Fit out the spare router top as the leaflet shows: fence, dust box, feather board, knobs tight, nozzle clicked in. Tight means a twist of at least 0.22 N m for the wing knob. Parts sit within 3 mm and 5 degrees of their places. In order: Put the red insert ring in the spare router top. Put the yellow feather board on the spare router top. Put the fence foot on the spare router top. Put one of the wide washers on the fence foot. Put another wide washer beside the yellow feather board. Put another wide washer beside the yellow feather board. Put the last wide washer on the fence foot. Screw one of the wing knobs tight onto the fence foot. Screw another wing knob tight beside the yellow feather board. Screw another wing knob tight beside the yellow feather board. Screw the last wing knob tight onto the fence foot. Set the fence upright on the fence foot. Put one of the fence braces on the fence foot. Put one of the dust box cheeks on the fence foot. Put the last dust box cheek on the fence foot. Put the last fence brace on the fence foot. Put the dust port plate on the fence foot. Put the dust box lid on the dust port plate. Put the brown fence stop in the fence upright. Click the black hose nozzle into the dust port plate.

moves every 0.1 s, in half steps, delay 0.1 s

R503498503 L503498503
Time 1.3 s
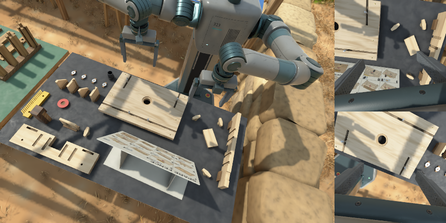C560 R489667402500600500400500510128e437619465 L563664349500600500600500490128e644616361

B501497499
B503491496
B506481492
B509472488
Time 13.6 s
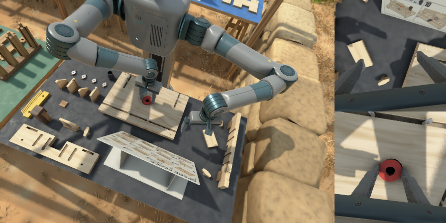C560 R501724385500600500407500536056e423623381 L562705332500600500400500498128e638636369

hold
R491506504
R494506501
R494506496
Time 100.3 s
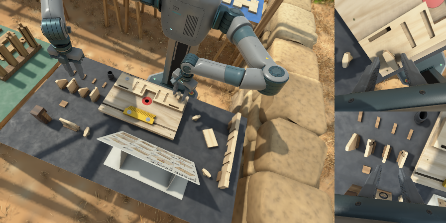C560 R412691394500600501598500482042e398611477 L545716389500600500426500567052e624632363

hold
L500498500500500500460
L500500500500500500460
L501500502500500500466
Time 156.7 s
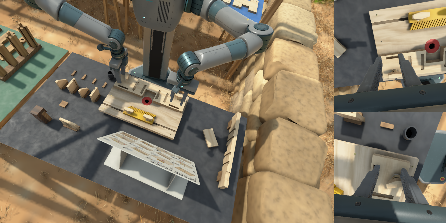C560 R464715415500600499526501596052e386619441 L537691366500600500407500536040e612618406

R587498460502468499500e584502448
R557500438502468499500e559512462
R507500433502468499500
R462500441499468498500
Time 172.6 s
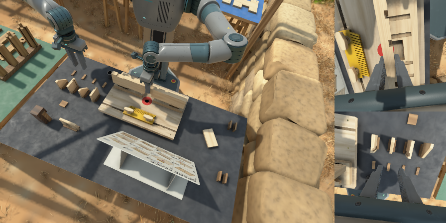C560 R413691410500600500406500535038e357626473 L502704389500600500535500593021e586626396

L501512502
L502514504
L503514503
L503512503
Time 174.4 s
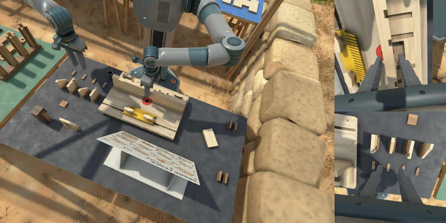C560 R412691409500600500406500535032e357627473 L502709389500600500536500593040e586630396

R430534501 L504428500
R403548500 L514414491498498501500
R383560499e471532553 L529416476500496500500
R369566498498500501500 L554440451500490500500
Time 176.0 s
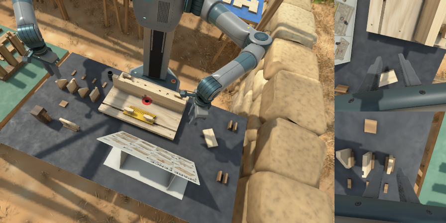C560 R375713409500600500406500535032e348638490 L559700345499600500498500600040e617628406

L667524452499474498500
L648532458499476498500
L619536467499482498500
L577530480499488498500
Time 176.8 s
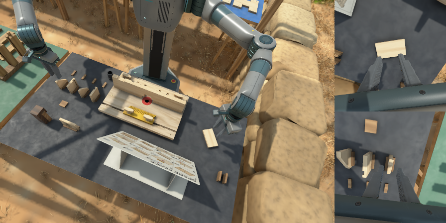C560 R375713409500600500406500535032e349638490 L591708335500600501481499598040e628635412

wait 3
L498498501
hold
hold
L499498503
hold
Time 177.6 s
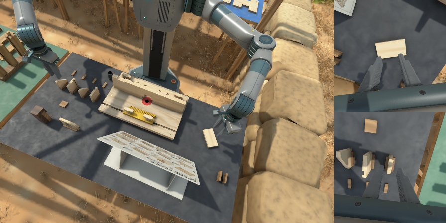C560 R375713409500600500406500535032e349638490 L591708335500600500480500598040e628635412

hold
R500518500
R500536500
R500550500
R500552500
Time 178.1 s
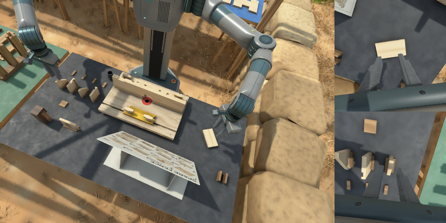C560 R375715409500600500406500535032e349639490 L591708335500600500480500598040e628635412

R500552500
R501550502
R501540502
R501528502
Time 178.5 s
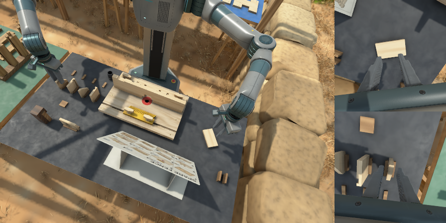C560 R375725408500600500406500535032e349642489 L591708335500600500480500598040e628635412

R501514502
hold
hold
hold
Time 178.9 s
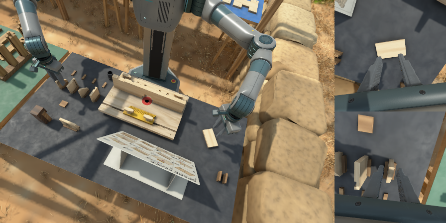C560 R375728408500600500406500535032e349644488 L591708335500600500480500598040e628635412

R501498502500500500468
hold
hold
hold
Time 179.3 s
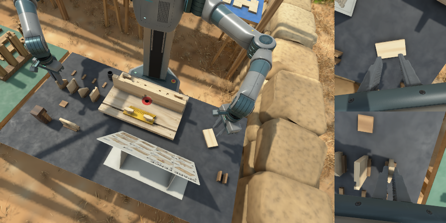C560 R375728408500600500406500535011e349644488 L591708335500600500480500598040e628635412

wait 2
R501488502
R501474502
R501450502
R503428503
R516410501e503464497
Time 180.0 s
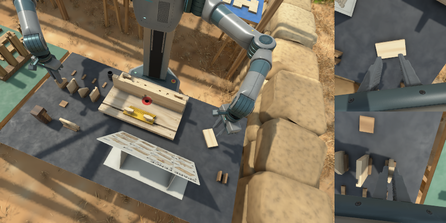C560 R375724408500600500406500535011e349643489 L591708335500600500480500598040e628635412

R536404501 Le495498498
R570410499
R605420498
R633432496
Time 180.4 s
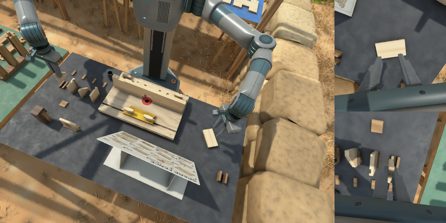C560 R382709408500600500406500535011e349637488 L591708335500600500480500598040e628635412

R649440498
R658444498
R662446498e554462407
R664446497
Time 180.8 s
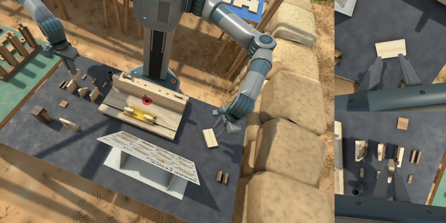C560 R405700407499600500406500535011e354632478 L591708335500600500480500598040e628635412

R664446497
R664448497
R664448497e591456396
R664448497e599452399
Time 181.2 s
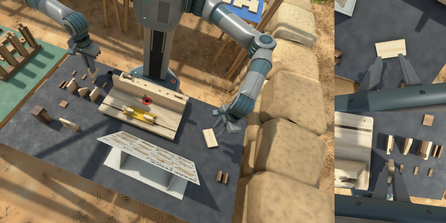C560 R431692406499600500406500535011e364625462 L591708335500600500480500598040e628635412

R664446497e608448404
R664446497
R662448498
R656454499
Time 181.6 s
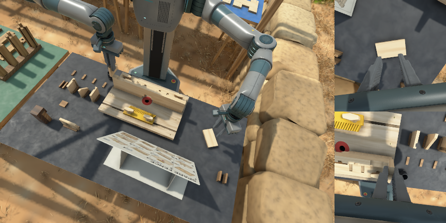C560 R454685404499600500406499535011e380617447 L591708335500600500480500598040e628634412

R644466498e619468432
R610500500
R573534501
R538554502
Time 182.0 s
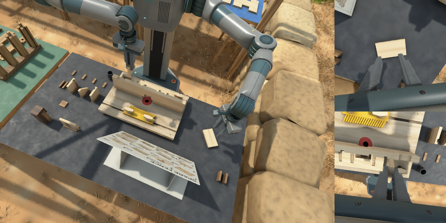C560 R479680403499600500406499535011e398611435 L591708335500600500480500598040e628634412

R514554502
R503536503
hold
hold
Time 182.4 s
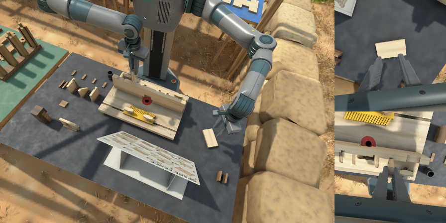C560 R482688403500600500406500535011e402616432 L591708335500600500481500598040e628634412

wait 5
R497498503
hold
hold
R496504502
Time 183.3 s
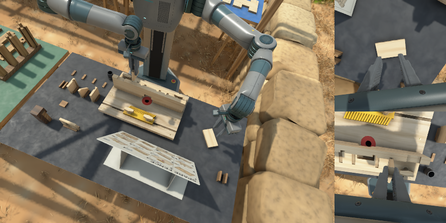C560 R482688403500600500406500535011e402616432 L591708335500600500480500598040e628634412

R496510502
R496514502
R497516503
R499514503
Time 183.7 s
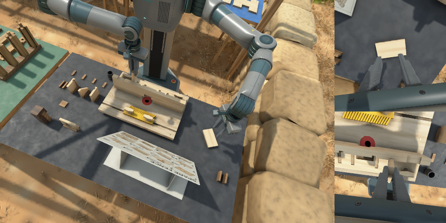C560 R482690403500600500406500535011e401617431 L591708335500600500480500598040e628634412

R499514503
R499510503
hold
hold
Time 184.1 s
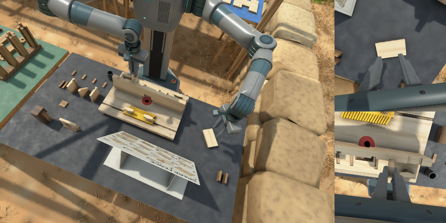C560 R482692403500600500406500535011e401619431 L591708335500600500480500598040e628634412

hold
hold
R499520503
R498540501
R498558501
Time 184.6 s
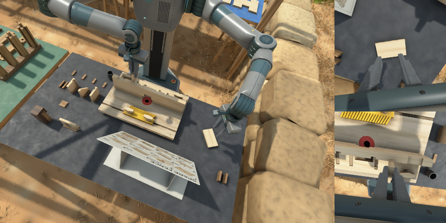C560 R482694403500600500406500535011e401619431 L591708335500600500480500598040e628634412

R496564500e500538491
R496566502e500538491
R496562502e503536492
R497550503
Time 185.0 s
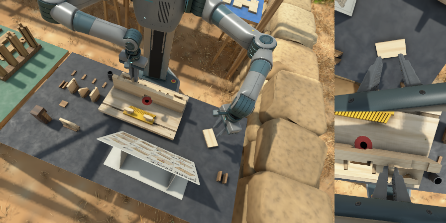C560 R482704403500600500406500535011e401625430 L591708335500600500480500598040e628634412

R499536503
R498524501
R498518501
hold
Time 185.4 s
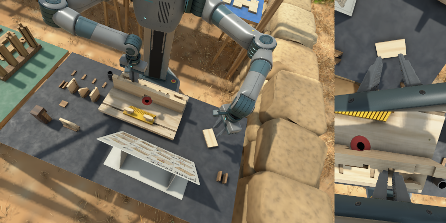C560 R482710403500600500406500535011e401629429 L591708335500600500480500598040e628635412

hold
hold
R497502503500500500510
R497502503500500500509
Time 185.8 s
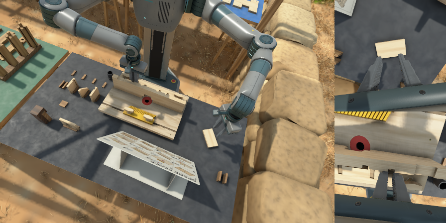C560 R482711403500600500406500535013e401630429 L591708335500600500480500598040e628635412

R499500503
hold
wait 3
R498490501
R499478503
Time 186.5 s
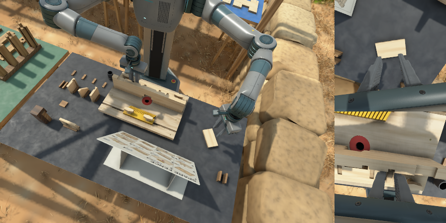C560 R482711403500600500406500535020e402630429 L591708335500600500480500598040e628635412

R497458503
R497440503
R497426503
R496420502
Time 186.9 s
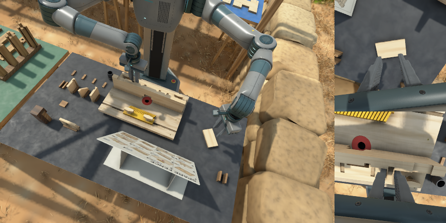C560 R481706403500600500406500535020e401627429 L591708335500600500480500598040e628635412

R478424501
R454436501e466464527
R413464503
R376490502
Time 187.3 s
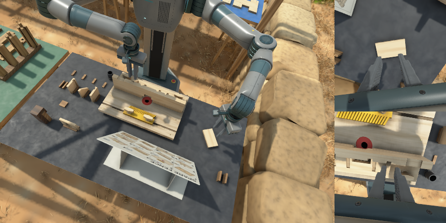C560 R479695403500600500406500535020e399621432 L591708335500600500480500598040e628634412

R352510504
R341520503500500500512e387530580
R339522504e392528587
R337522505e400528590
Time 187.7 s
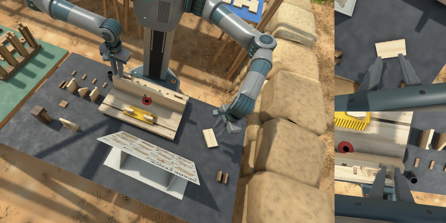C560 R458694403501600500406501535022e383622443 L591708335500600500480500598040e628634412

R337522505e407528594
R336522503
R336522503
R336522503
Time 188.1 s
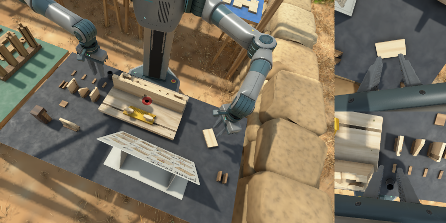C560 R433698403501600500406501535032e367627458 L591708335500600500480500598040e628635412

R336522503e441526587
R341524503e449526581
R361536504e463522563
R390548504e474526545
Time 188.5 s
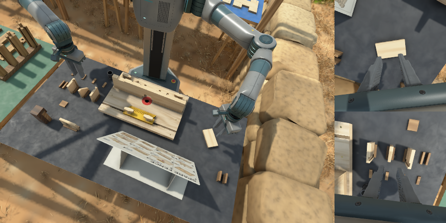C560 R407702404501600500406501535032e356631473 L591708335500600500480500598040e628635412

R431556503
R463556501
R487540501
hold
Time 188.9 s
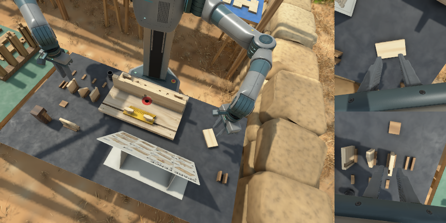C560 R393710404501600500406500535032e353635479 L591708335500600500480500598040e628635412

hold
hold
hold
hold
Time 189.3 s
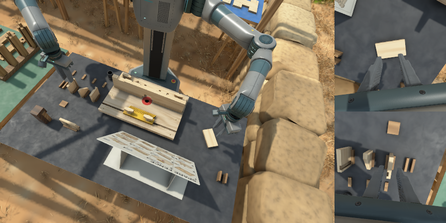C560 R392713404500600500406500535032e353636479 L591708335500600500480500598040e628635412

hold
hold
R503498501
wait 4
R499518503
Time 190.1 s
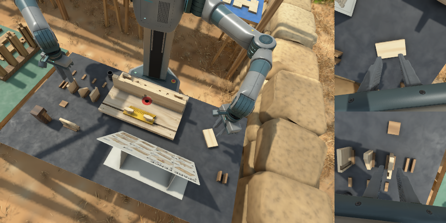C560 R392713404500600500406500535032e353636479 L591708335500600500480500598040e628635412

R498536501
R498548501
R500548500
R501546502
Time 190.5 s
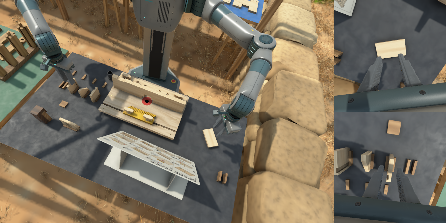C560 R392718404500600500406500535032e353638479 L591708335500600500480500598040e628635412

R501540502
R499532503
R499524503
hold
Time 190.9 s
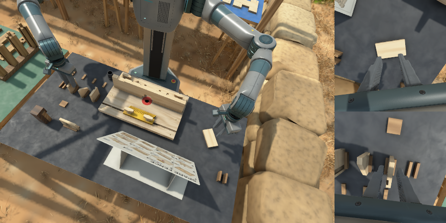C560 R392725404500600500406500535032e353641478 L591708335500600500480500598040e628635412

R501506502
hold
hold
R501498502500500500468
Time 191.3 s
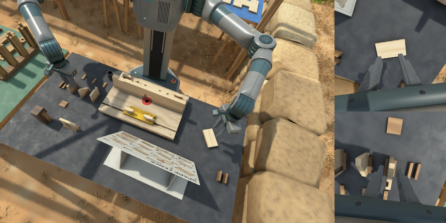C560 R392726404500600500406500535032e353642478 L591708335500600500480500598040e628635412

hold
hold
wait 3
R501488502
R501476502
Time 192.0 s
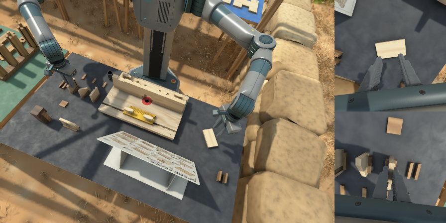C560 R392726404500600500406500535011e353642478 L591708335500600500480500598040e628635412

R501452502
R501428502
R501404502e500458504
R501388502
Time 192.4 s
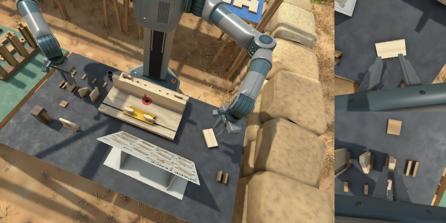C560 R392719404500600500406500535011e353640479 L591708335500600500480500598040e628635412

R501378502
R503376503
R517384503
R537396503
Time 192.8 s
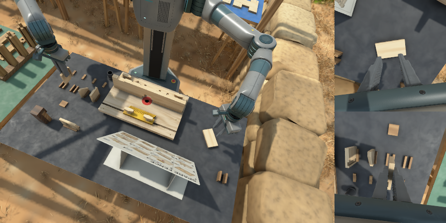C560 R392700404500600500406500535011e353633480 L591708335500600500480500598040e628634412

R573420501e526456461
R608442501
R642464498
R660476499
